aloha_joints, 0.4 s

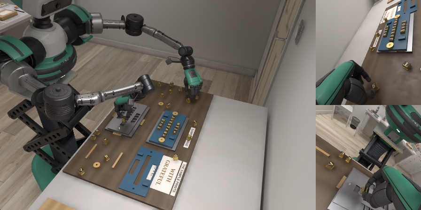R joints 93 20 -93 77 117 -103 -119, 438 -52 66, 1 -1 -100, -100 4 -1, 3, tips 15 35 124, 16 60 125, 6 45 63, -10 43 56, -22 41 51. L joints 92 43 -92 63 108 -49 -33, 665 231 56, 0 0 -100, -71 70 0, 10, tips 15 -28 124, 15 -64 125, 6 -44 74, -10 -40 66, -22 -39 60. Torso joints 216. Base. Camera 859 -797 832, -26 73 -63, 93 36 3
[1.601, 0.752, -1.601, 1.100, 1.878, -0.855, -0.577, 0.11, 0.015, -0.028, 0.124, 0.015, -0.064, 0.125, 0.006, -0.044, 0.074, -0.010, -0.040, 0.066, -0.022, -0.039, 0.060, 1.626, 0.355, -1.626, 1.337, 2.044, -1.797, -2.080, 0.03, 0.015, 0.035, 0.124, 0.016, 0.060, 0.125, 0.006, 0.045, 0.063, -0.010, 0.043, 0.056, -0.022, 0.041, 0.051, 0.216, 0.000, 0.000, 0.000]

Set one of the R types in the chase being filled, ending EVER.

[1.578, 0.753, -1.597, 1.106, 1.874, -0.831, -0.590, 0.11, 0.015, -0.029, 0.124, 0.015, -0.065, 0.125, 0.006, -0.043, 0.075, -0.010, -0.040, 0.066, -0.021, -0.039, 0.060, 1.613, 0.353, -1.630, 1.330, 2.033, -1.788, -2.088, 0.00, 0.016, 0.045, 0.121, 0.017, 0.050, 0.122, 0.006, 0.045, 0.062, -0.010, 0.043, 0.056, -0.021, 0.041, 0.051, 0.216, 0.000, 0.000, 0.000]
